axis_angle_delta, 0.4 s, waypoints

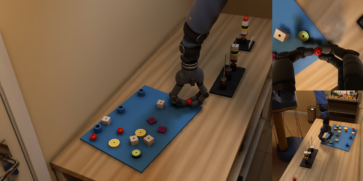R 301 -898 32, 1 0 -100, -100 -5 -1, 14, tips 0 -21 158, 15 17 160, -15 13 160. Base. Camera 545 177 897, -3 -81 -58, -99 9 -8

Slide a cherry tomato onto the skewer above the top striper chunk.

position: -2.1 -2.1 6.5; rotation: -0.01 0.01 -1.00 5.2; gripper: 1.0; thumb: 0.0 0.2 -0.1; index: 0.0 -0.2 -0.1; middle: 0.0 -0.2 -0.1
base: 0.0 0.0 0.0
